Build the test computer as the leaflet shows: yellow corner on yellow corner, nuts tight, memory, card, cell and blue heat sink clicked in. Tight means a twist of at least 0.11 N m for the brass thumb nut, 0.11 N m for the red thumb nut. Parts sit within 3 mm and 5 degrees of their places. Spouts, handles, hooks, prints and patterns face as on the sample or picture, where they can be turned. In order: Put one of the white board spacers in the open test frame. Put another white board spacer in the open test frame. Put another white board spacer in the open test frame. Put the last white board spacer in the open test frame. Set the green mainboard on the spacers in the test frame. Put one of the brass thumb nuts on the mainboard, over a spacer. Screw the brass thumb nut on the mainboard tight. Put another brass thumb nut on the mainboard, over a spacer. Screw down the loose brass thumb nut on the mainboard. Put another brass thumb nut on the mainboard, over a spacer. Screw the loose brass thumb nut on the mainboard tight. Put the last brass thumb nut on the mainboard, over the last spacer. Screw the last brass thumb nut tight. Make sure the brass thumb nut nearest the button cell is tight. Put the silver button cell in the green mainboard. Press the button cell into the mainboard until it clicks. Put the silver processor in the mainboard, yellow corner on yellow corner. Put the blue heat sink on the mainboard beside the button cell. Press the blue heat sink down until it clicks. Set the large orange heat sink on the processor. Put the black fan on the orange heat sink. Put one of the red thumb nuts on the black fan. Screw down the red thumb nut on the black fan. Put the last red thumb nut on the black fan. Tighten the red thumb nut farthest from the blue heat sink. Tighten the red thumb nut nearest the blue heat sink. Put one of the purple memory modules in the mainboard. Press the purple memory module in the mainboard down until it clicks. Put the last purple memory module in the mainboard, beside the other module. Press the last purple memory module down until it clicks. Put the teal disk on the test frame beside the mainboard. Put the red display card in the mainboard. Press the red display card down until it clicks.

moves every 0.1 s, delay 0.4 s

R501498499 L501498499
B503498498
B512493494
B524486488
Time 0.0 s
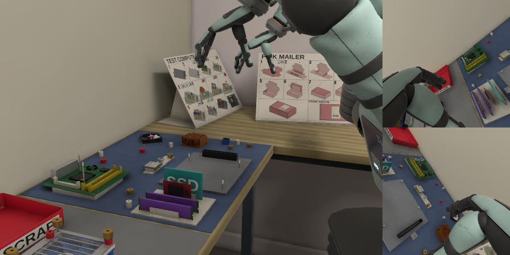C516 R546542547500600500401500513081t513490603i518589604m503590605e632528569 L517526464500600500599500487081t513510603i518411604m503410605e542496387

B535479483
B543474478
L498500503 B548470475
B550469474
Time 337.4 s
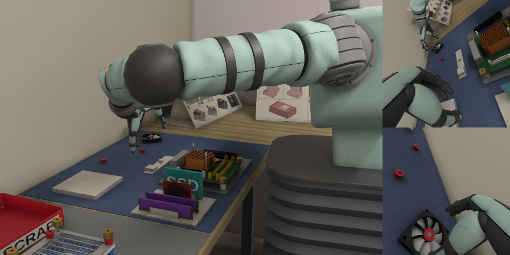C516 R464600603499600500404499472081t513490603i520588605m505589606e555534601 L465579489500600500507500400028t513481605i520440606m506441605e488522398

hold
hold
hold
hold
hold
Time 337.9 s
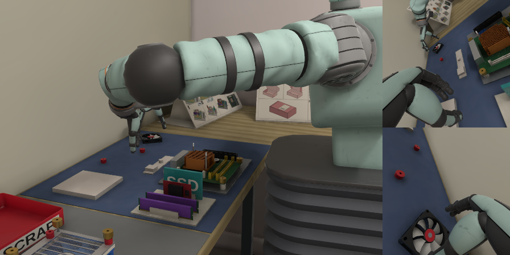C516 R464600602499600500404499472081t513490603i520588605m505589606e555534601 L465579489501600500507500400028t513481605i520440606m506441605e488522398

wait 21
R501500499
R501506499
R502512498
R502513499500501500500
R501511499
R501508499e494504495
R502506499
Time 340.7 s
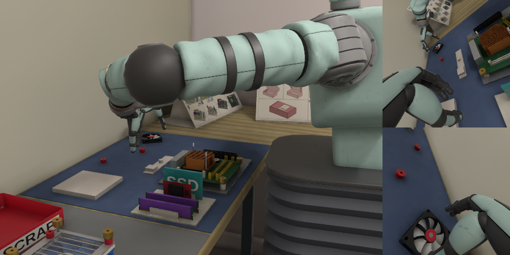C516 R464603602500600500404499472081t513490603i520588605m505589606e554536601 L465579489500600500507500400028t513481605i520440606m506441605e488522398

hold
R501499499
hold
hold
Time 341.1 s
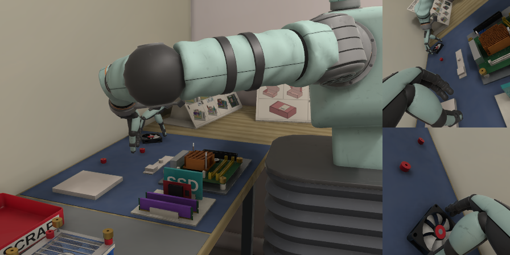C516 R464608602500600500404500473081t513490603i520588605m505589606e553538599 L465579489501600500507500400028t513481605i520440606m506441605e488522398

hold
Rt500510502i500495501m500496500
Ri500495501
Rt500509501i500496500m500496500
Rt500505500i501500499m500496500
Rt500498500i501507498m500496500
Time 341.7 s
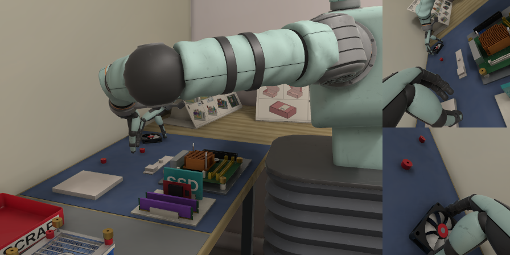C516 R464609602500600500404500473081t513491603i520587605m505589606e553538599 L465579489501600500507500400028t513481605i520440606m506441605e488522398

Rm500496500
Rm500496500
Rm500496500
Rt500499500m500495500
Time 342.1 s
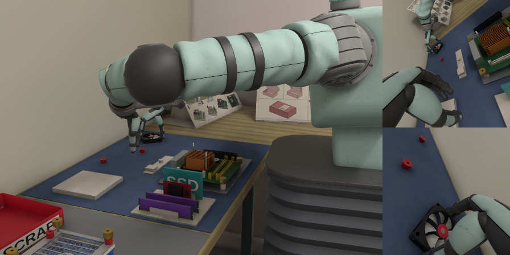C516 R464609602500600500404499473071t513498605i520581607m505583606e553538599 L465579489501600500507500400028t513481605i520440606m506441605e488522398

Rm500495500
Rm500495500
Rm500495500
Rm500495500
Rt500504501i499500500m500499500
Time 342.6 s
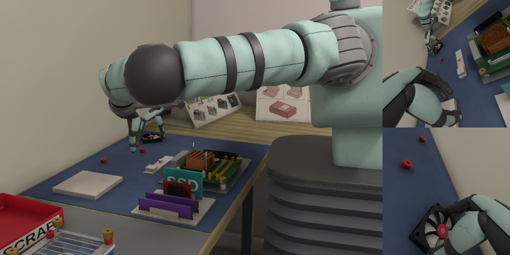C516 R464609602500600500404500473073t513495605i520586605m505577606e553538599 L465579489501600500507500400028t513481605i520440606m506441605e488522398

Rt500509502i500498501m500498500
Rt500513502i500496501m500497499
Rt500511501m500495499
Rt500508501
Rm500492499
Ri500499500m500491499
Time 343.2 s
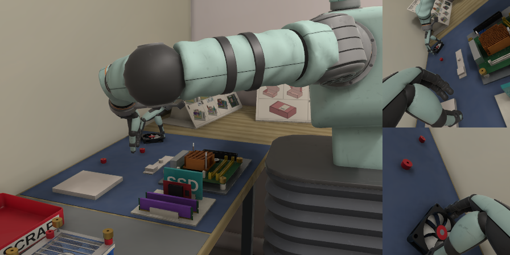C516 R464609602500600500404500473071t513497605i520585606m505575606e553538599 L465579489501600500507500400028t513481605i520440606m506441605e488522398

hold
R501494499
R502487498
R505479492500502500500
R510474480500504500500
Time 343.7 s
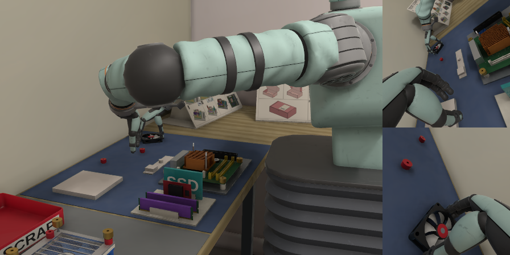C516 R464609602500600500404500473067t513499606i520581607m505576605e553538599 L465579489501600500507500400028t513481605i520440606m506441605e488522398

R516476468500506499500t499507500
R522481458500508499500
R525485451500509500500
R526486449499510500500t499508500i500499500
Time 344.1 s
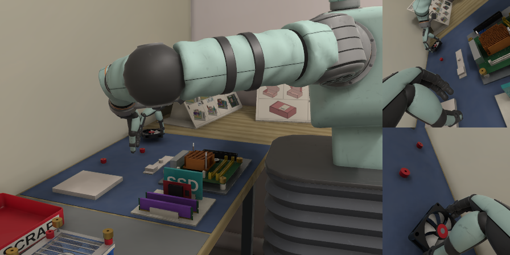C516 R467600596500600500403500477067t513499605i520581607m505575605e557531603 L465579489501600500507500400028t513481605i520440606m506441605e488522398

R526486449499512499500
R525487450500513499500
R525487451500514500500t499509501i500499500m501491499
R524486450500514500500
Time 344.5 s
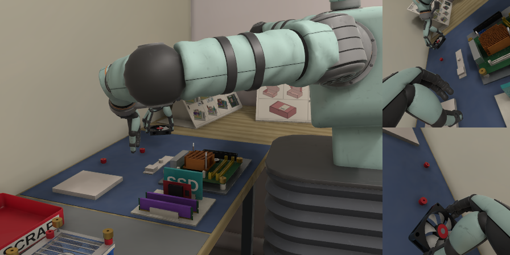C516 R476594578500600500401500490066t513499605i520580607m505575605e562521607 L465579489501600500507500400028t513481605i520440606m506441605e488522398

R524487450499513500500
R525487451499513500500
R525487451500512500500
R525487451500511499500
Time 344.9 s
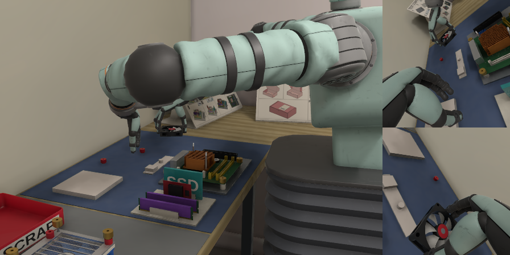C516 R487589556500600501401500511066t512499605i520579607m506575605e559523606 L465579489501600500507500400028t513481605i520440606m506441605e488522398

R524490452500510499500
R522495456500508499500
R517501466500505499500
R511508480500503500500t501509501m499490499
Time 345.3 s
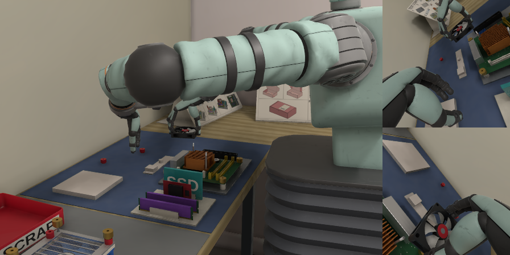C516 R498584534499600500404499528065t512499605i520579607m506575605e546526597 L465579489501600500507500400028t513481605i520440606m506441605e488522398

R506510491500502500500
R503505497
hold
hold
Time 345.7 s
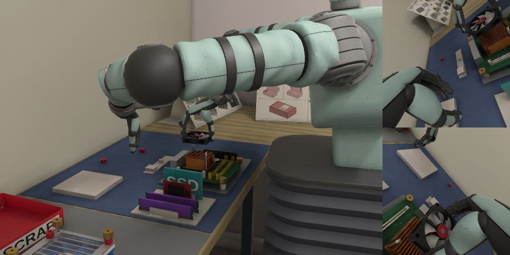C516 R505585519499600501407499537065t513499605i520579607m505575605e533528584 L465579489501600500507500400028t513481605i520440606m506441605e488522398

hold
hold
hold
R501499501
hold
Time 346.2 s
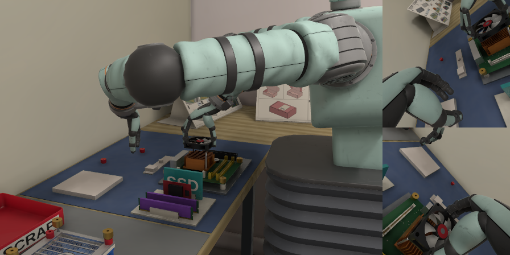C516 R505586519500600501407500537065t514499605i520579607m505575605e533529583 L465579489501600500507500400028t513481605i520440606m506441605e488522398

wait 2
R501500501
R500501502501501501500
R500502501
R501501500
R501501500
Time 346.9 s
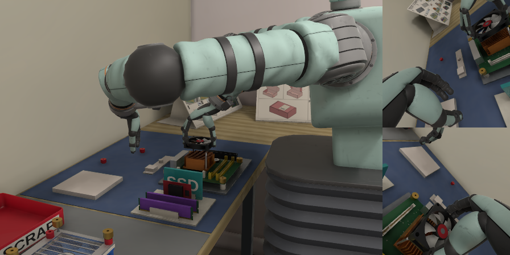C516 R505586519500600501407500537065t514499605i520579607m505575605e533530583 L465579489501600500507500400028t513481605i520440606m506441605e488522398

R501501500
R501501500t499510500m500491499
R501501500
R501501500
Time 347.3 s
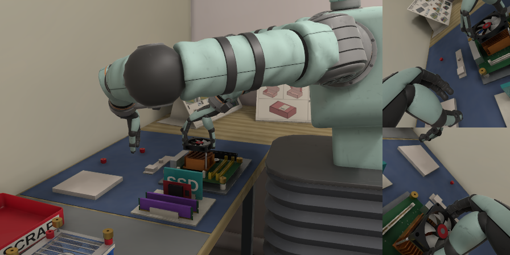C516 R505588519499600501408499538065t514499605i520579607m505575605e533531583 L465579489501600500507500400028t513481605i520440606m506441605e488522398

hold
hold
hold
R501500500
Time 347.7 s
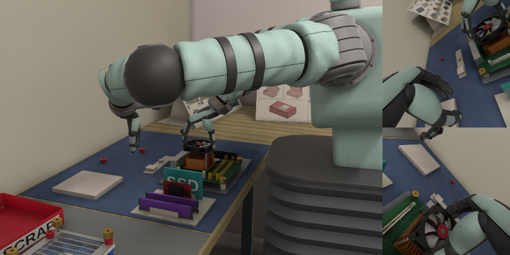C516 R505589519499600501408499538065t513499604i520579607m505575605e533531583 L465579489501600500507500400028t513481605i520440606m506441605e488522398

R501503499
R502504500
R502503500
R501503500t498509501
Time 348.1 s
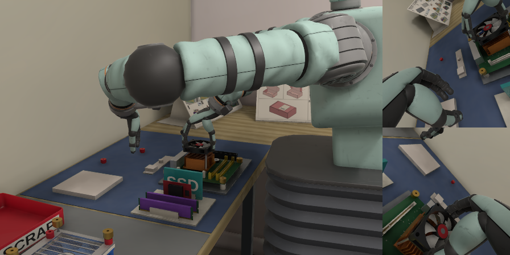C516 R505590519499600501408499538065t514499604i520579607m505575605e533532583 L465579489501600500507500400028t513481605i520440606m506441605e488522398

R501504500
R502504500
R502503500
R501501500
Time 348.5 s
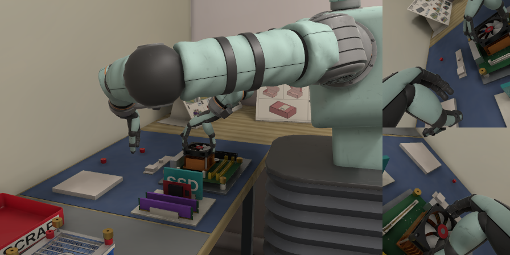C516 R505592519499600501408499538065t513499604i520579607m505575605e534534582 L465579489501600500507500400028t513481605i520440606m506441605e488522398

hold
hold
Rt499505501m500495500
Rt501500500m500499500
